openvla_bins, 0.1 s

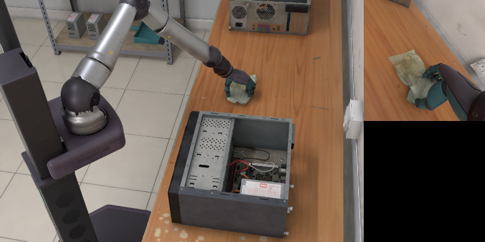R 223 -115 1888, 5 73 69, 97 -19 14, 65, tips 15 8 124, 21 87 126, 4 90 125, -12 86 121, -28 88 109. Camera 1252, -7 -72 -69

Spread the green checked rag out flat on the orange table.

126 129 127 128 128 128 203 128 128 128 128 128 128 128 128 128 128 128 128 128 129 128
